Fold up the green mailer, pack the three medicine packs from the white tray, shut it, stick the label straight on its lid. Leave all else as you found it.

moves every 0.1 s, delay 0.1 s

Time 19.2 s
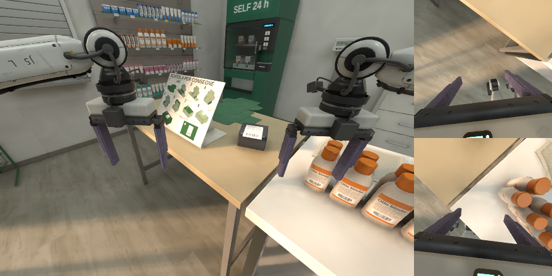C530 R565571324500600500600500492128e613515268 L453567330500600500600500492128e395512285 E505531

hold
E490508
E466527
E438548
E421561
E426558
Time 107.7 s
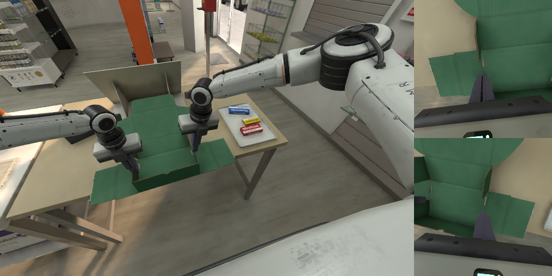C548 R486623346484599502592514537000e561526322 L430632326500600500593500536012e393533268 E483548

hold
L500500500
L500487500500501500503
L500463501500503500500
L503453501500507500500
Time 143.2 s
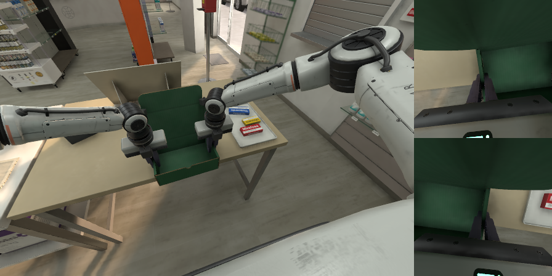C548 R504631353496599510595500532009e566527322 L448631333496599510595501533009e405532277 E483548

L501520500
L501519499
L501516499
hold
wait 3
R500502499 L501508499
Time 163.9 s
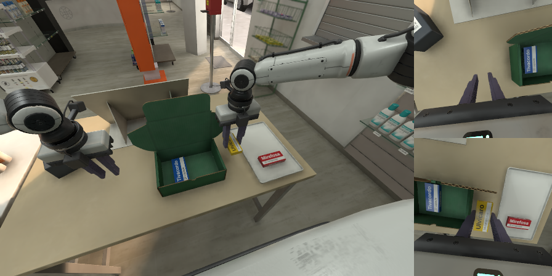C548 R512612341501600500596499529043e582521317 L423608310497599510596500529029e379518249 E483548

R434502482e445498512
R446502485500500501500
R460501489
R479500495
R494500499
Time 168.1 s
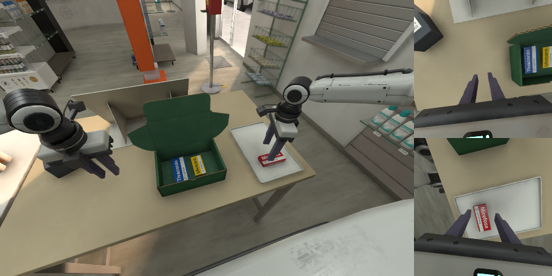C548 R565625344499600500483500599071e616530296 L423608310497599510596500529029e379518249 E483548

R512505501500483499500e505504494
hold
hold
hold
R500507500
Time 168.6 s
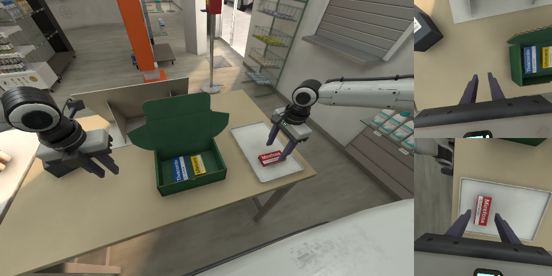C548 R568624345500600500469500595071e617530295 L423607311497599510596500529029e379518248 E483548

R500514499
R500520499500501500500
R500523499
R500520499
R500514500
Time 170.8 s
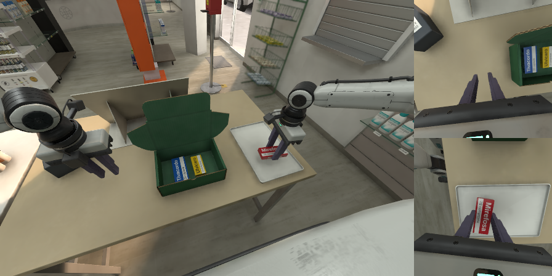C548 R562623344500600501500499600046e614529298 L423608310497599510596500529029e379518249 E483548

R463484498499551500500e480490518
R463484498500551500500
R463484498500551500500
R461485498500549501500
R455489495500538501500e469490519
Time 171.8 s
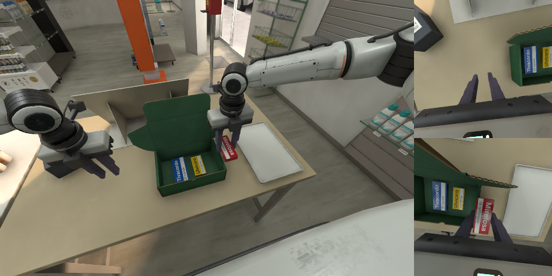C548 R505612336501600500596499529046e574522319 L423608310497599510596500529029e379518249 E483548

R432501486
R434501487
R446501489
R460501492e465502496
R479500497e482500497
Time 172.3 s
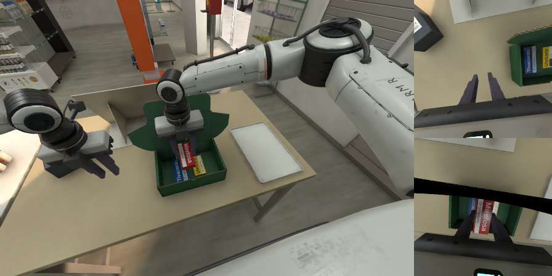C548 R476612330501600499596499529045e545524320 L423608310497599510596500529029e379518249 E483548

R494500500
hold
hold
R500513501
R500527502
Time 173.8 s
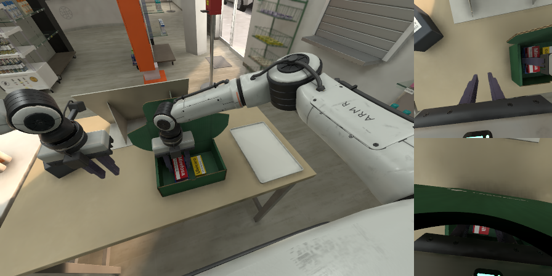C548 R472633331500600500596500529056e540536320 L423608310497599510596500529029e379518249 E483548

hold
R500486500
R500470500
R502456501
R508453502500500499492 L503500501
R525467506e527476501 L513502505499500500500
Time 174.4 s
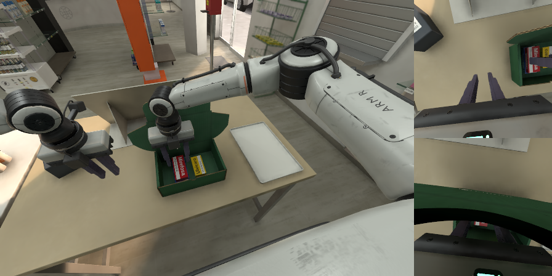C548 R473616331500600501596500529056e545527321 L423608311497599510596500529029e379518249 E483548

R544486511501500500482 L525504511
R555497514502500501500 L540506517498500499500e526501534
R558501515502500501491 L550508520497500499500e536501541
R558502515 L553509522498500499500
R554503514502500500500 L551511521499500499500
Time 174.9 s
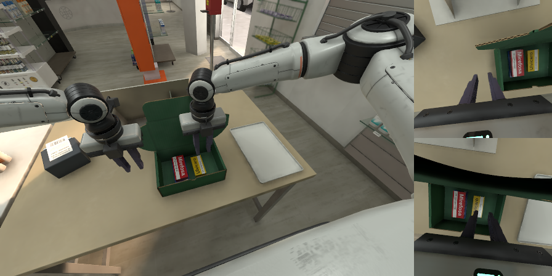C548 R504613339498600504596501529030e572522320 L448612321498600506596500529029e394519267 E483548

R533512508504500500500 L532516513502500500500
R509522501505500501500e506505499 L511522505505500501500
R498526499 L500526501
R498526500 L499527500e502510503
R500527501 L500526500
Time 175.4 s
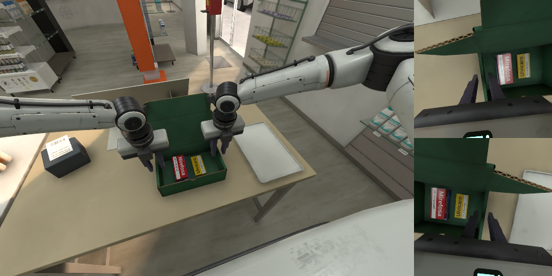C548 R510624340497599510596500529030e579526319 L454624324497600510596500529029e402525274 E483548

R500525500501500500470 L500524500501500500470
R500515499 L499515500
hold
L500500500
hold
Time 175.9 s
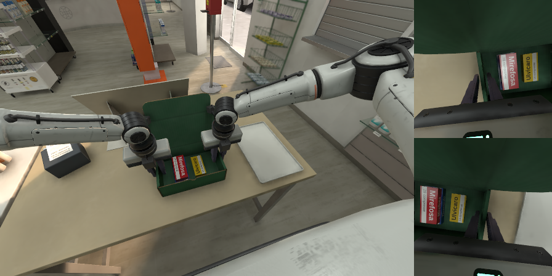C548 R510631340497599510596500529009e578530320 L453630323497599510596500529009e403529275 E483548

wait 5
R499499500
hold
hold
hold
R499499500
R498498500 L500497500
R495489498 L497489498
R492479496 L494479497
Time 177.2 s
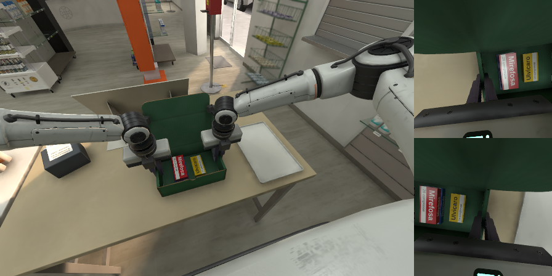C548 R509630340497599510596500529009e577529320 L453629323497599510596500529009e402528274 E483548

R491475495 L492475496
R489475495 L491475495
R482477492e488486501 L484476492e486483486
R475478489 L477477489
R471478487 L473478487
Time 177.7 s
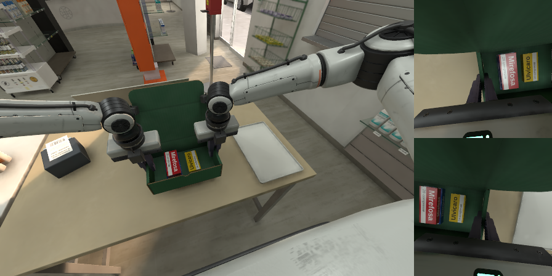C548 R502617337497599511596499529009e572522320 L446616320497599510596500529009e394520267 E483548

R471478487 L473479487
R471479488 L473479488
R472480488 L474479488
R477483490e481491499 L478482489
R483487493e486490498 L485487492
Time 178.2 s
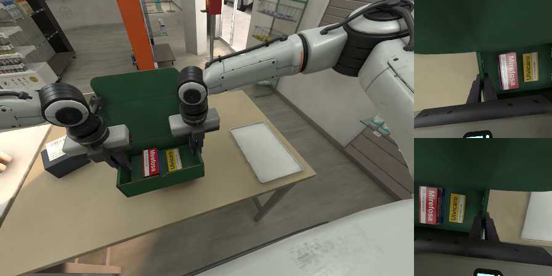C548 R486605330498599511596499529009e560517320 L430605313497599511596500529009e383516253 E483548

R491493496e493496499 L492493496
R496498499
R499500500
hold
L501499499500500500500
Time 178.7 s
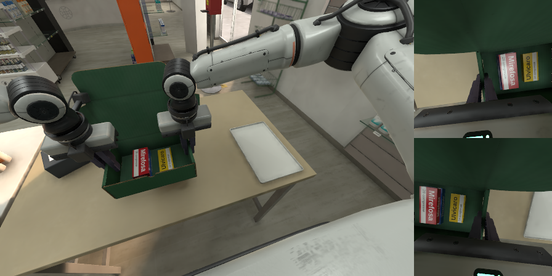C548 R484603329497599510596500529009e558516320 L428603311497599510596500529009e381515251 E483548

B499500497
L501500500 B499500492
B500500485
B501500479
L502500501 B500500474
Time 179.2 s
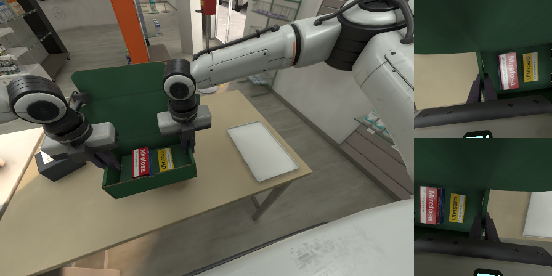C548 R484603329497599510596500529009e558516320 L428603311496599510596500529009e381515251 E483548

R500500500 B500500468
B500500462
R500500500 B500500457
B500500453
B500500448
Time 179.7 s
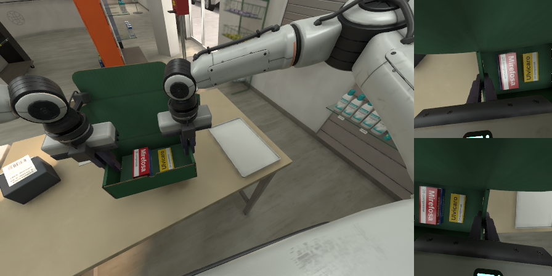C548 R484603329497599510596500529009e556516321 L428603312496599510596500529009e381515249 E483548

B500500443
R500500500 B500500438
L502500501 B500500434
B500500431
B500500428
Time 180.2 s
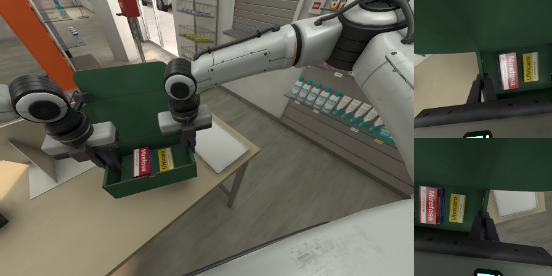C548 R484603329497599510596500529009e559516320 L428603312496599510596500529009e382515252 E483548

B500500425
B500500423
B500500421
B500500419
B500500417
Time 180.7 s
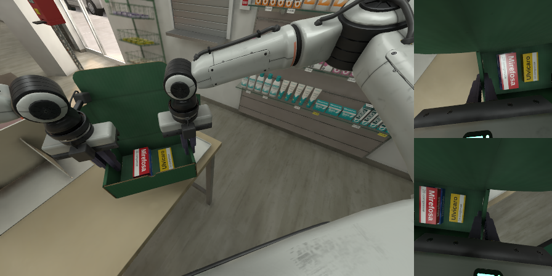C548 R484603329497599510596500529009e559516320 L428603312496599510596500529009e382515252 E483548

R500500500 B500500417
B500500417
B500500416
B500500417
B500500418
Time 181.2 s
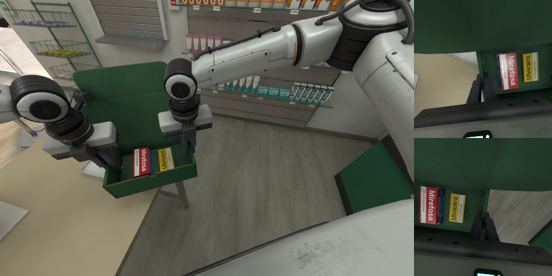C548 R484603329497599510596500529009e556516321 L428603312496599510596501529009e381515248 E483548

B500500419
B500500421
B500500424
B500500426
B500500429
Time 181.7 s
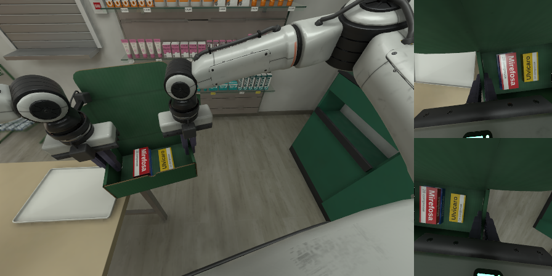C548 R484603329497599510596500529009e556516321 L428603312496599510596501529009e381515248 E483548

B500500432
B500500436
B500500440
R499499499 B500500444
B500500449
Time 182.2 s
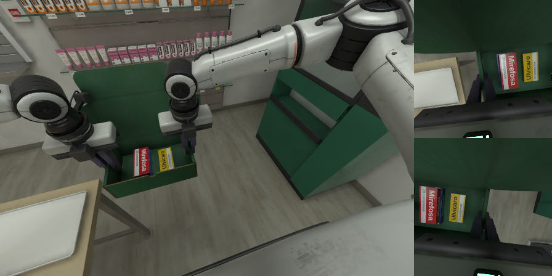C548 R484603329497599510596500529009e557516321 L428603312496599510596500529009e381515249 E483548

B500500454
R498500500 L500500499 B500500459
B500500465
B500500470
B500500476
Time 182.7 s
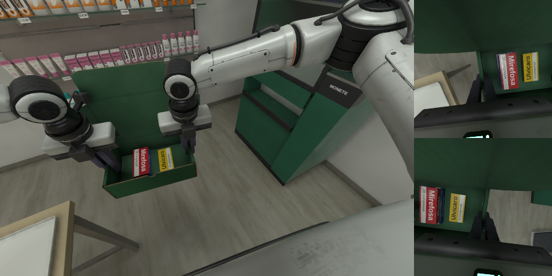C548 R484603329497599510596500529009e559516320 L428603312496599510596500530009e381515251 E483548

B500500482
B500500487
L500500499 B500500493
B502500498
R499500500 B509500501
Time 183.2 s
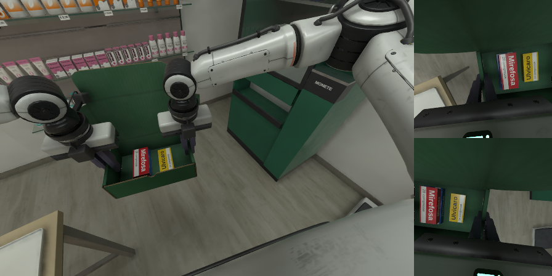C548 R484603329497599511596500530009e559516320 L428603311496599510595500530009e381515251 E483548

B519500501
R499501502499500500500 B530500500
R499501502 B539500499
B547500500
L501500501 B554500500
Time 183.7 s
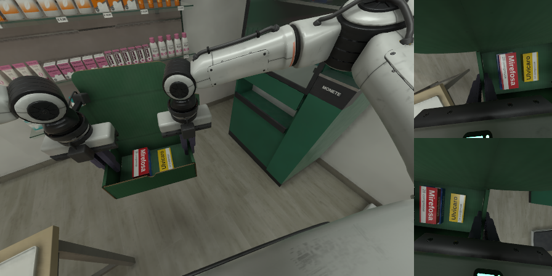C548 R484603329497599510595500530009e559516317 L428603311497599510595500530009e382515249 E483548

B559500500
B563500500
B566500500
B566500500
B565500500
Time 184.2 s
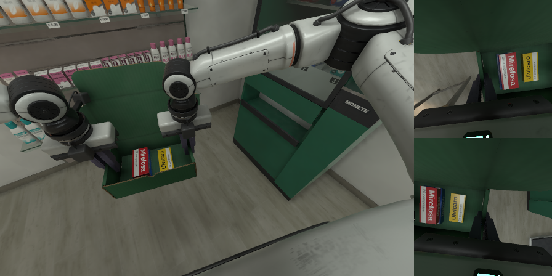C548 R484603329497599510595499530009e558516320 L428603311497599510595500530009e381515251 E483548

B563500500
B560500500
B555500500
B548500500
B540500500
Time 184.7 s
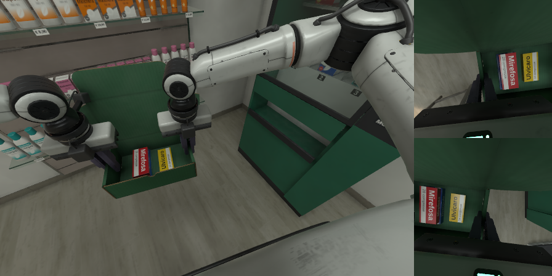C548 R484603329497599510595499530009e558516319 L428603311497599510595500530009e382515251 E483548

B531500500
B522500500
B512500500
B504500501
B503500505
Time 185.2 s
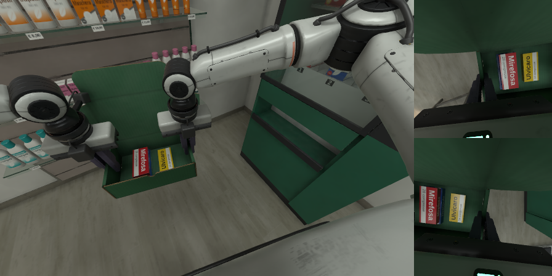C548 R484603329497599510595500530009e558516320 L428603311497599510595500530009e381515251 E483548

B507500511
B513500517
B518500522
L500500500 B522500528
B525501534
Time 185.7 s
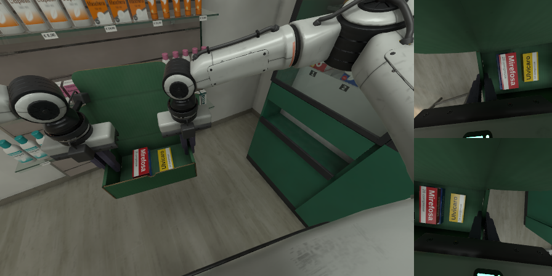C548 R484603329497599510595500530009e558516320 L428603311496599510595500530009e381515251 E483548

R498500500 B529501540
B533501545
B536502549
B539502554
L500500500 B543502559
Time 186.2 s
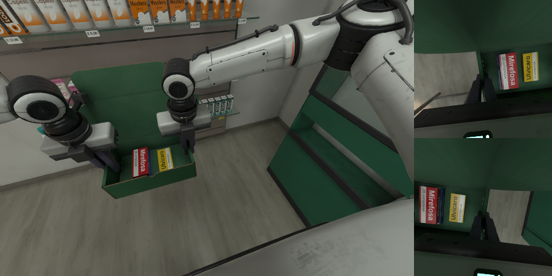C548 R484603329497599510595499530009e561516316 L428603311497599510595500530009e383515252 E483548

B546503563
B548503566
B551503569
R499500499 B553504573
L500500500500500500500 B555504576
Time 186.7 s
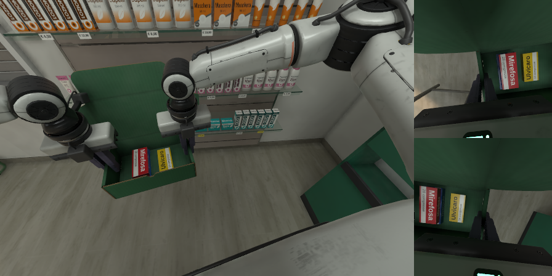C548 R483603329497599510595500530009e558516320 L427603311496599510595500530009e381515251 E483548

B557504578
B559504580
B560505582
B560505583
B560505583
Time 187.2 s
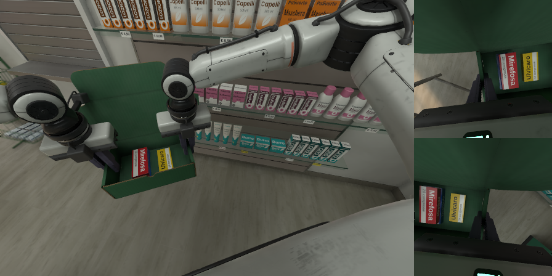C548 R483603329497599510595500530009e558516320 L427603311497599510595500530009e381515251 E483548

B561505583
B561504584
B560504583
B560505582
B559505580
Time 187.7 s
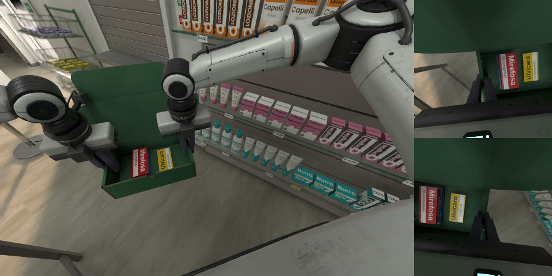C548 R483603329497599510595500530009e562516315 L427603311496599510595500530009e383515252 E483548

B557504579
B555504577
L501499499 B554503574
B552503570
B549503567
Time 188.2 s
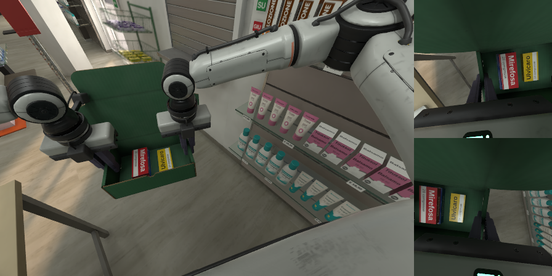C548 R484603329497599510595500530009e558516320 L428603311497599510595500530009e381515251 E483548

B546503564
B543502560
L501499500 B540502555
B537502550
B534502546
